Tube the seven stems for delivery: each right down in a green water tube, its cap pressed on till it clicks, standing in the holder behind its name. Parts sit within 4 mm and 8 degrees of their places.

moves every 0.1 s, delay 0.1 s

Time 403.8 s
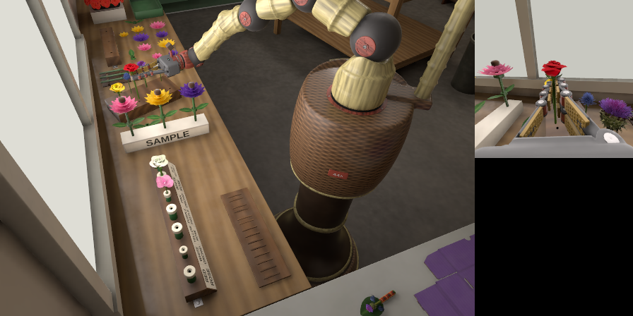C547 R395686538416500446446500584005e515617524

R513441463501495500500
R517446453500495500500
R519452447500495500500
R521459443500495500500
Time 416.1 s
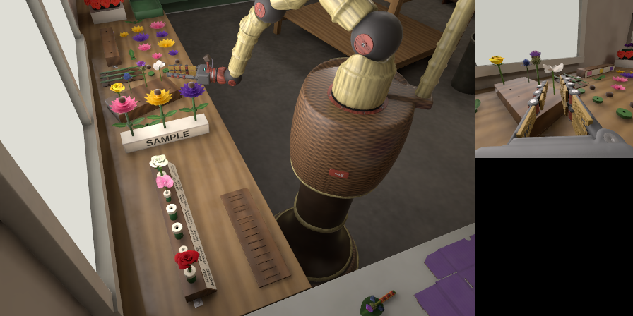C547 R425705575401500512512500599028e528613530

hold
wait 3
R500498497
hold
hold
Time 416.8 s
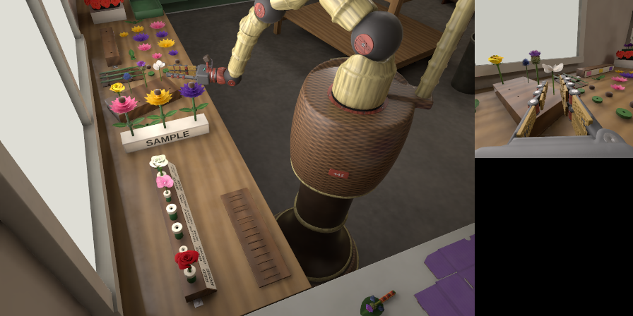C547 R424705575401500512512500599028e527613530

hold
R493498499500500500487
R485498500
R478498500
R477499500
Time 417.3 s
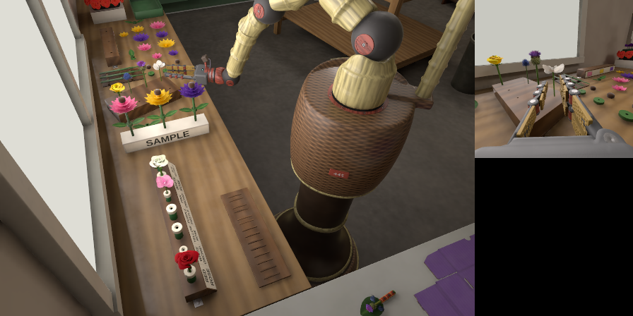C547 R421705575401500512512500599028e526614529

R479497501
R485497501500501500500
R492497500
R498498498
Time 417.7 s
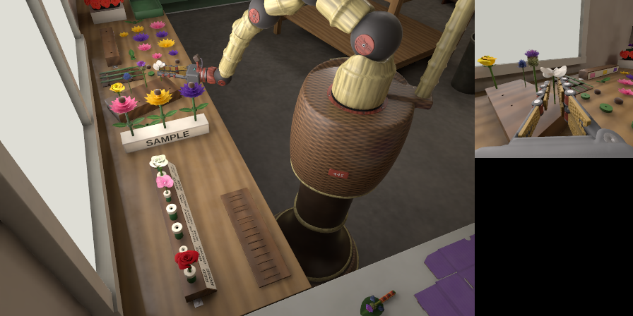C547 R413705576401500512512500599015e522617528

hold
R501497499500500500485
hold
hold
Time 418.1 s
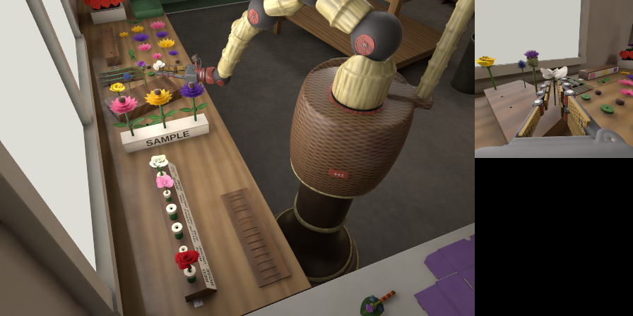C547 R412705576401500512512500599015e522617527

hold
hold
R501498498
hold
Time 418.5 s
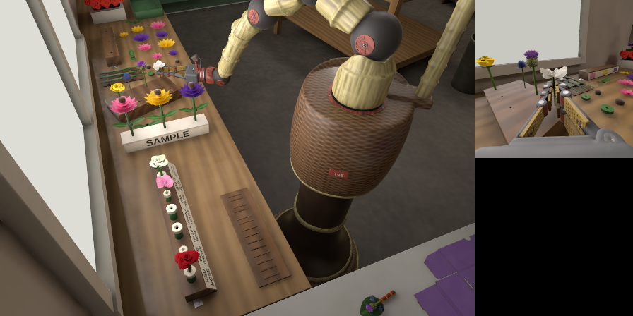C547 R412705576401500513513500599003e522617527

hold
hold
hold
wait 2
R501488498
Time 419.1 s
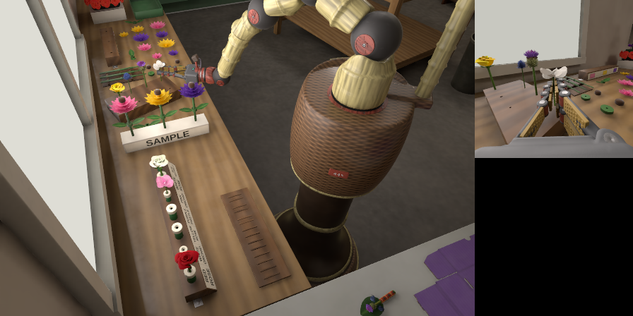C547 R412705576401500513513500599002e522617527

R501476498
R501464498
R501460497500499500500
R499453492500496500500
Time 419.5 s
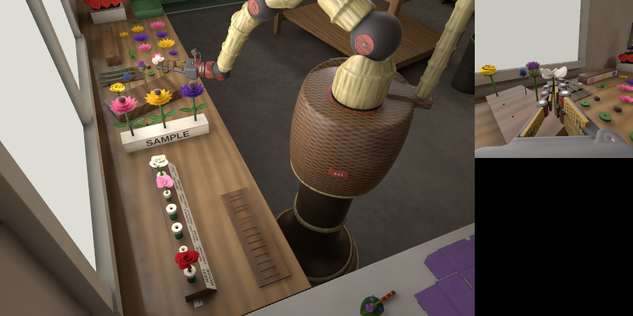C547 R412696576401500513513500599002e522610527

R498446485500492501500
R496442473500490501500
R496445460500488500500
R496451448500488500500
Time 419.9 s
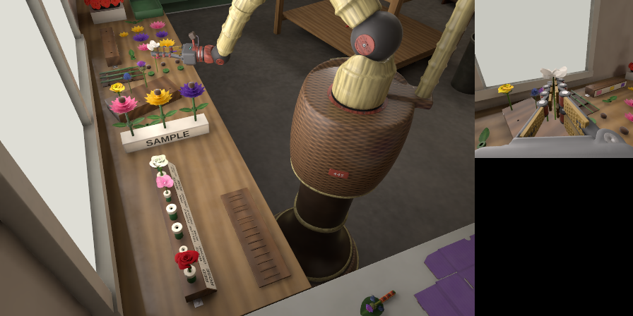C547 R411676568400500503503500600002e524592526

R498457442500487500500
R499464437500487501500
R501468436500488501500
R502473434500489501500
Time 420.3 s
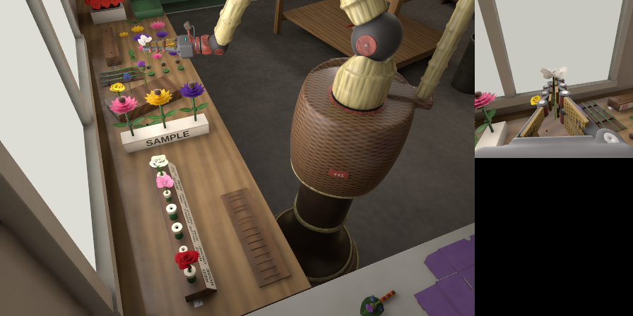C547 R411660546401500488488500599002e524574518

R504476432500489500500
R505480430500488500500
R507482430500489501500
R509485430500489501500
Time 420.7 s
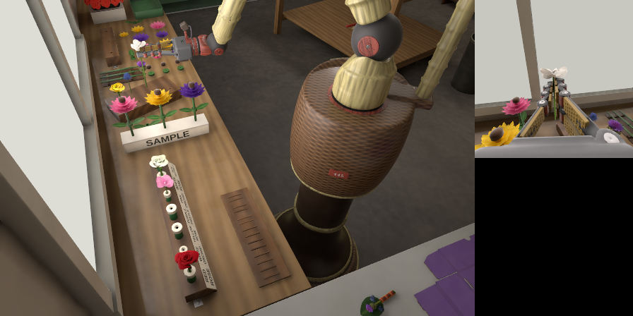C547 R412653523403501476476500597002e524563508

R510487430500489500500
R511490430500489500500e499489473
R513491430500490501500e500492472
R515494430500490501500
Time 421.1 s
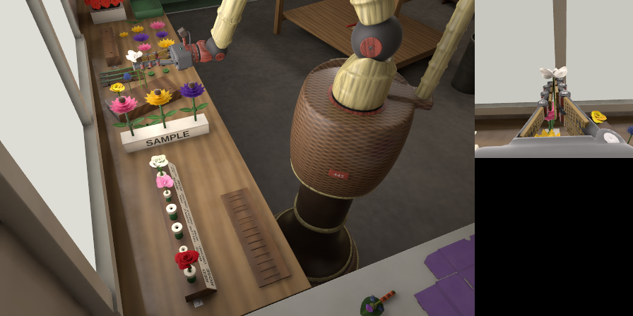C547 R415648496407501463463500593002e525556497

R516494431500491500500
R517497432500491500500
R518499432499491500500
R520501432499491500500
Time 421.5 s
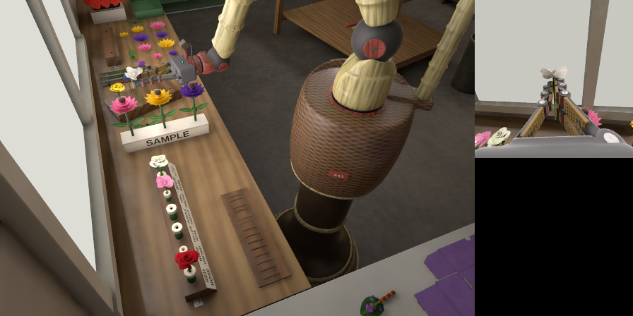C547 R421646468412501453453500588002e525552485

R521502433500491500500
R522503434500491501500
R523505435500491501500
R524507436500492500500
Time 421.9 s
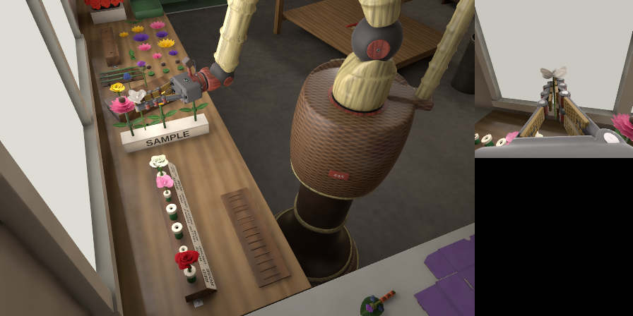C547 R430648438419500442442500581002e525551473

R525508437500492500500
R527510438500492500500
R528512438500492500500
R528514439499493500500
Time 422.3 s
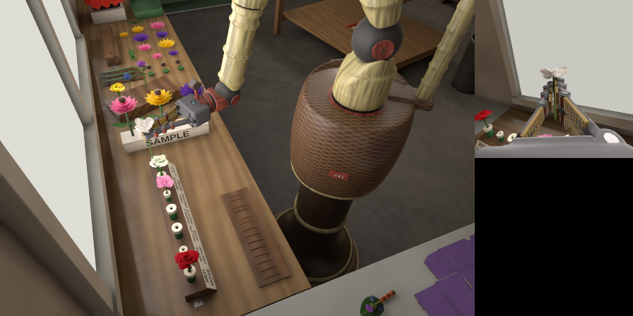C547 R440652412425500434434500575002e524552460

R528517440499493500500
R529519441500493500500
R529521442500493500500
R529525445500494500500
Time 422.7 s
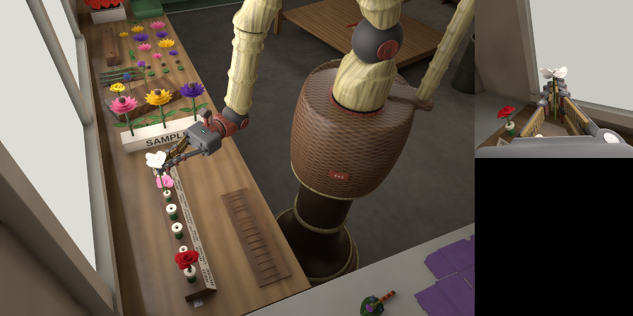C547 R451660388432500427427500568002e523557446

R527528449500494500500
R522529456500495501500
R516528465500496500500
R511526476500497500500
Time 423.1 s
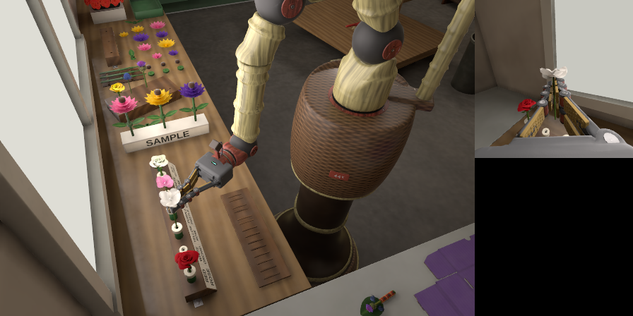C547 R459670369437500423423500563002e522568431

R507521484
R504516491500498500500
R502511495
R501505498
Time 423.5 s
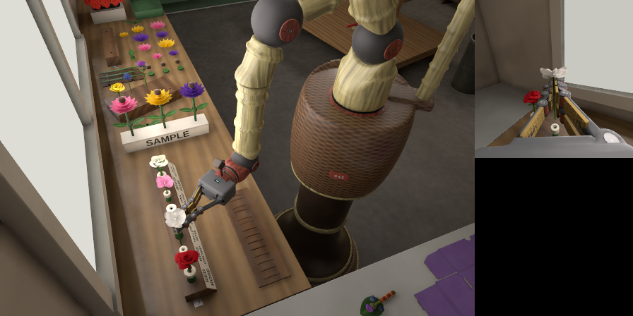C547 R462680361439499420420500561002e521577425

hold
hold
hold
hold
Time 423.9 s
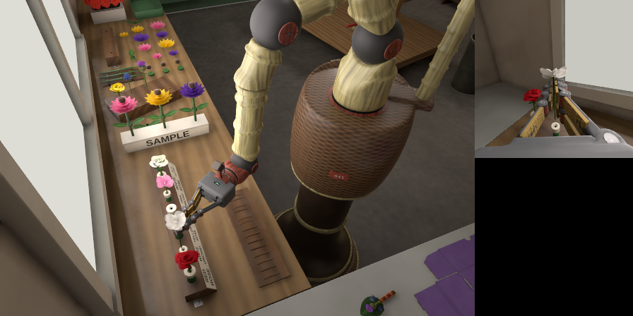C547 R462681361440500420420500560002e521579424

hold
R502499502
hold
R502498502
hold
R501498501
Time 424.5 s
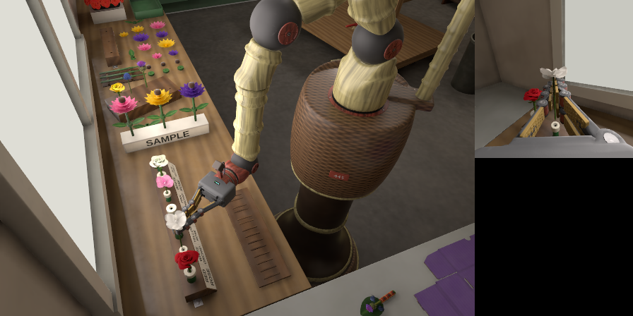C547 R462681361440500420420500560002e520579424

hold
R502501501501500500500
R502506500
R503511500501500499500
R502512500
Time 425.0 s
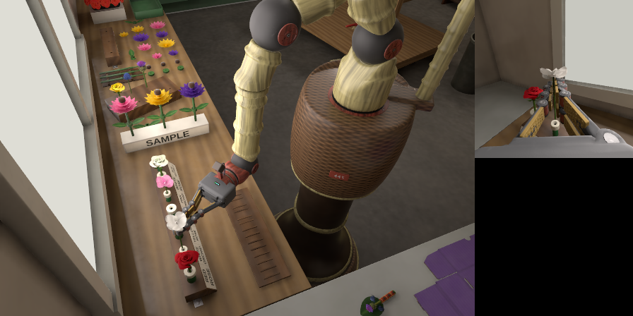C547 R463683361440501420420500560002e520579424

R501513501
R501517501
R502523501
R502527501
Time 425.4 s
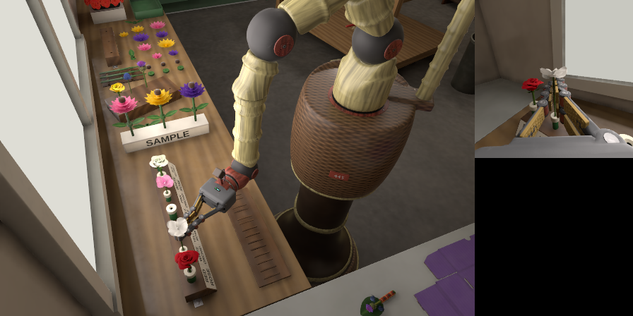C547 R463690361440501420420500560002e519585423

R502525501
R501519501
R501513501501500500500
R501510501
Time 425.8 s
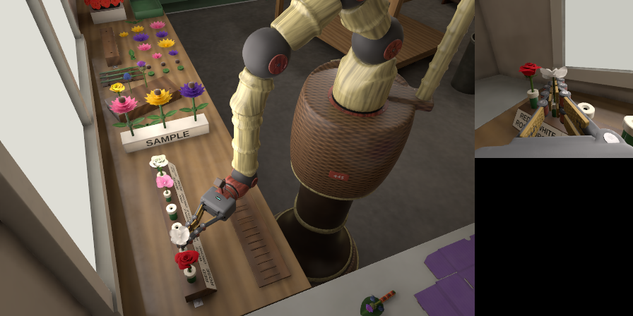C547 R463700361440501420420500560002e517595422

R502507501
Re502507501
hold
hold
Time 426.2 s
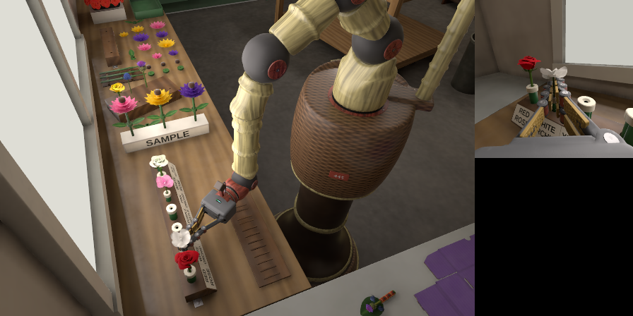C547 R463703361440502420420500560002e516598422

hold
R501498501500500500526
hold
hold
hold
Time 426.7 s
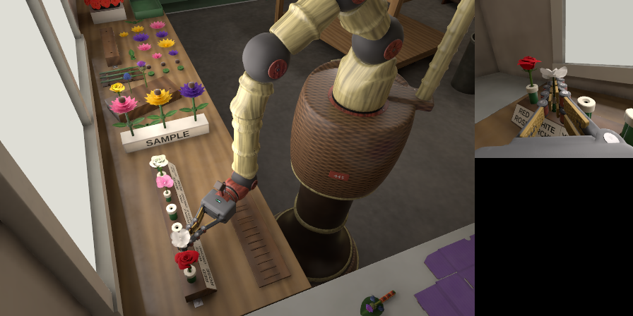C547 R463703361440502420420500560002e517598422

hold
hold
hold
hold
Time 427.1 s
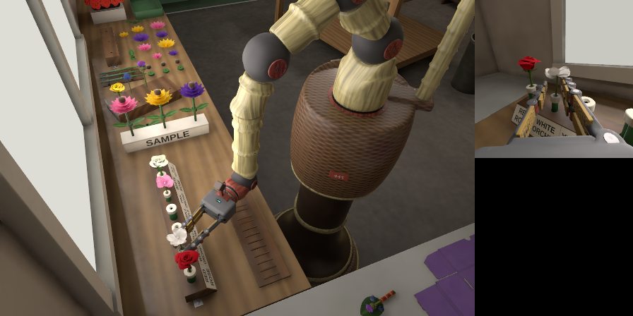C547 R463703361440502420420500560032e517598422

R501499501
R501502500
R502505500
R503504499
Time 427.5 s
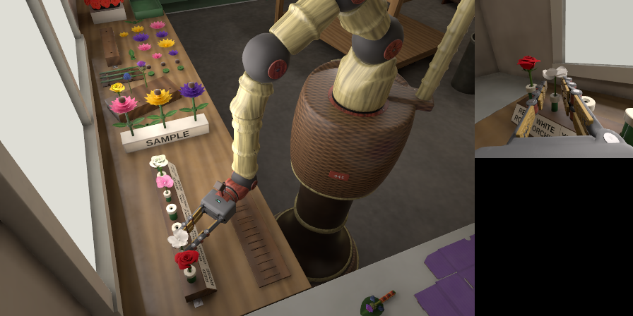C547 R463704361440502420420500560032e517599422

R505501500
R509498507
R514498517
R518496526
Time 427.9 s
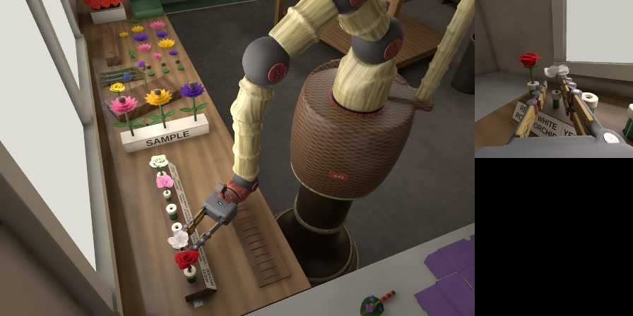C547 R464705361440502420420500560032e517600422

R520492530500501500496
R518481536501503499500
R517470541502505498500
R513461549504507497500
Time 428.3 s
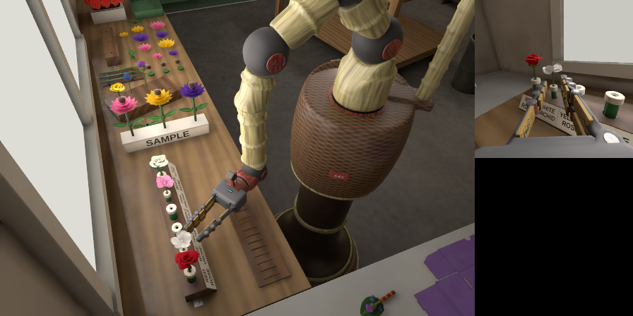C547 R471702373438503421421500562032e517596429

R509460555506508495500
R504461559506508494500
R500462560506508494500
R496465561506508494500
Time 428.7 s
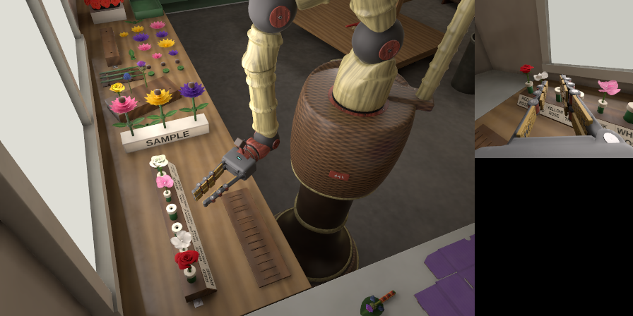C547 R475690391432512428427500568028e520574443

R493467562506508493500
R490470563506509493500
R489472564505509494500e528456540
R488474564505509494500
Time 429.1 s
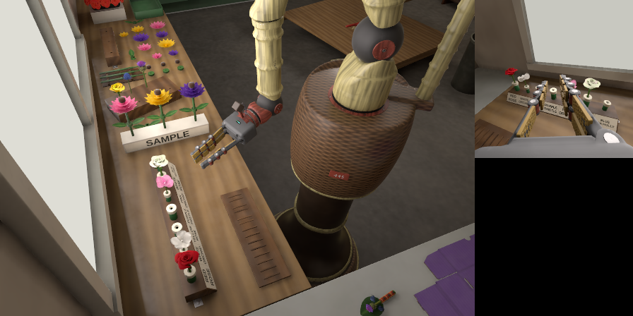C547 R473675418426526438436500577028e527553461

R486476566504508495500
R484479566504509495500
R482481567503509496500
R481483567502509496500
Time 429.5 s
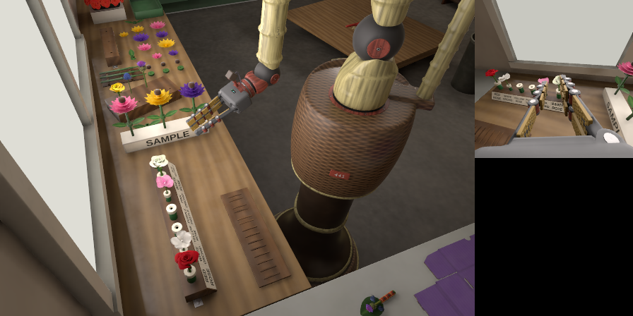C547 R467666444422535449445500584028e537539475

R481486567502509497500
R480488567501509498500
R479490567501509499500
R478493567500509500500
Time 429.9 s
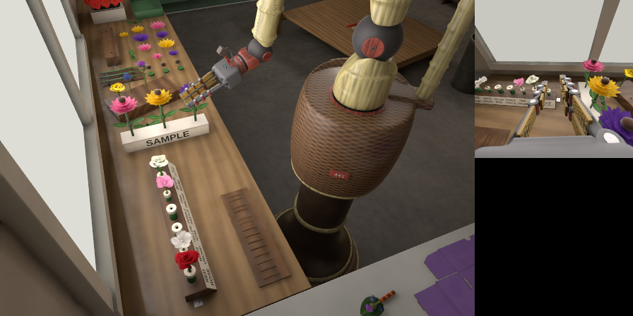C547 R461662466418539457454500589028e542534485

R477496566500510501500
R476500566500510503500
R475502565500509504500
R475506564499509505500
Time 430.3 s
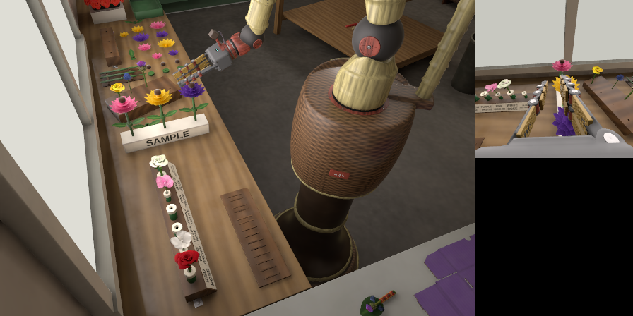C547 R450660496413538468466500594028e541536496

R474508563499510506500
R474512562499510507500
R473515561499510508500
R472520559499510509500
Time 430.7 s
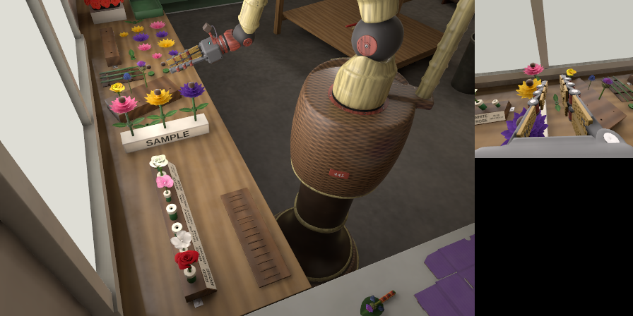C547 R441663519408532477476500597028e537547508

R471524556499510510500
R470529553499509511500
R470534550499509511500
R470539544500509511500
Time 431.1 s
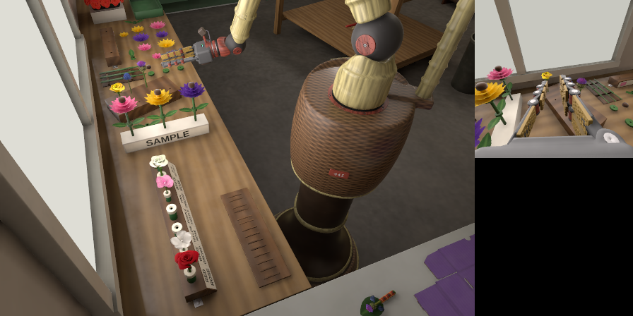C547 R428673545402518488488500599028e530568520

R471541536500509510500
R475540526500508508500
R480536517500507506500
R485530510500505504500
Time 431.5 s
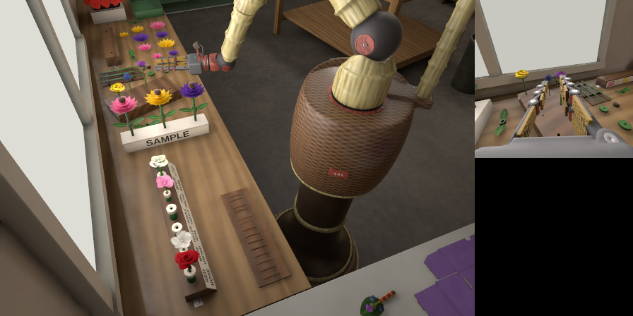C547 R417688560400506497497500600028e523595526

R488525505500504503500
R491517502
R494512500501502501500
R497504499
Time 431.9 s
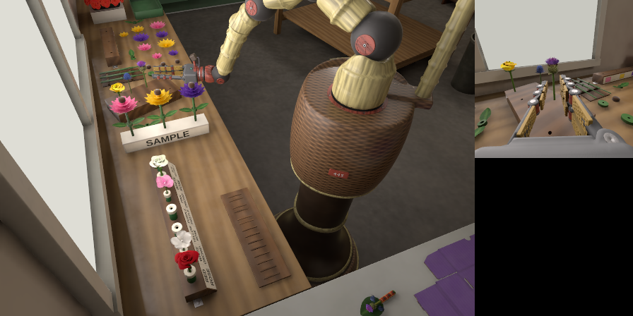C547 R411700564400500502502500600028e520611526

hold
hold
hold
hold
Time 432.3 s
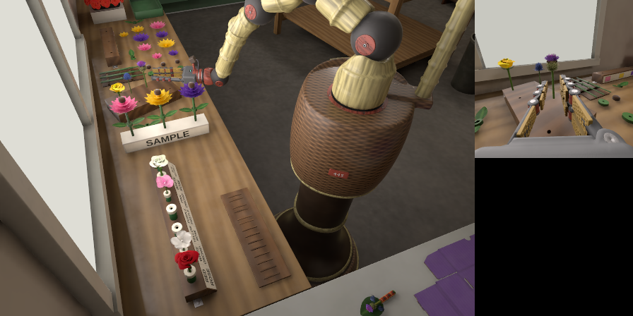C547 R410702564400500503503500600028e519613526

R500499497
hold
hold
R501498498
hold
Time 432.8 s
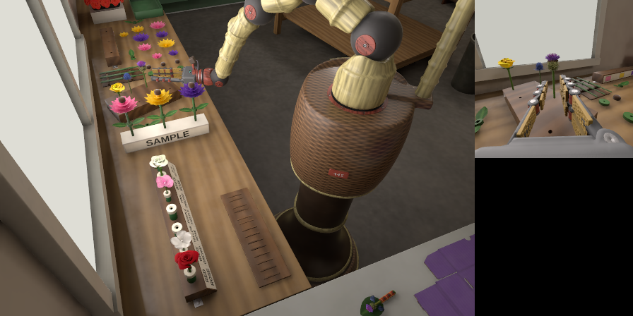C547 R410703564400500503503500600028e519613525

hold
R493497499500500500489
R485497499
R478498498
R477499498
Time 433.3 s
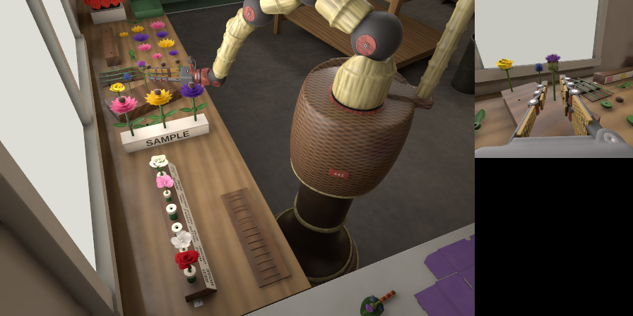C547 R407702564400500503503500600028e518614525

R480498498
R485497500
R492497499
hold
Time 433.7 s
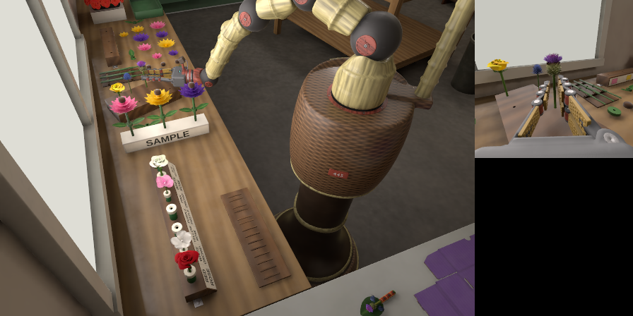C547 R398703564400500503503500600017e515617523

hold
R502499499500501500490
R501498499
R501498498500500500500
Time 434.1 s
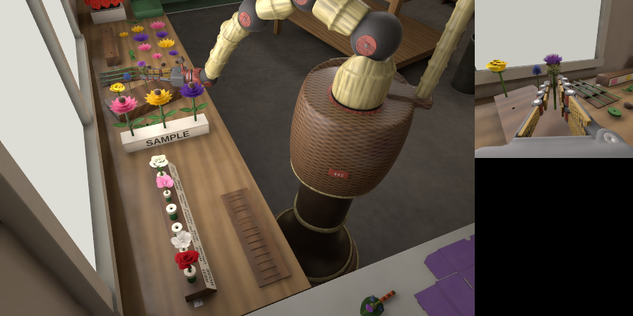C547 R398703564400500504504500600017e514617523

hold
hold
hold
hold
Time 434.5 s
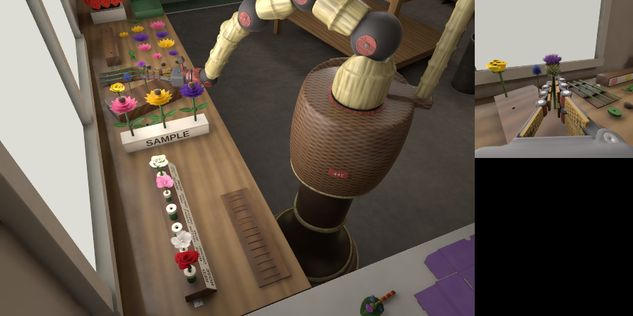C547 R398703564400500504504500600006e514617523

hold
R500487499
R501475499
R500463499
R502460497500499500500
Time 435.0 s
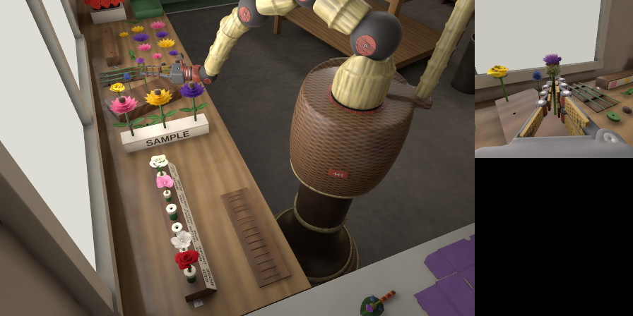C547 R398697564400500504504500600005e514613523

R507451492500497500500
R514443485500494500500
R523441475500492500500
R529444465500491500500
